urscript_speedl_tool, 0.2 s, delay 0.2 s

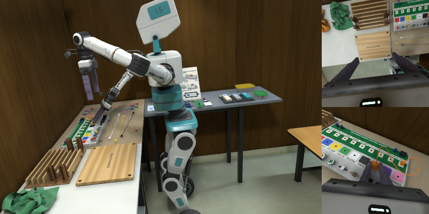R -564 638 1610, -66 71 -26, -38 -1 93, 27. L -361 292 1098, 0 100 0, -5 0 100, 128. Base. Camera 1481, -4 34 94, 99 10 0

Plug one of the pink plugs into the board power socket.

speedl(in_tool([0.019, -0.009, -0.154, 0.01, -0.08, 0.16]), a=5) # right
rq_move(202) # right
speedl(in_tool([0.000, 0.000, 0.000, 0.00, 0.00, 0.00]), a=5) # left
rq_move(0) # left
set_base([0.000, 0.000, 0.00])
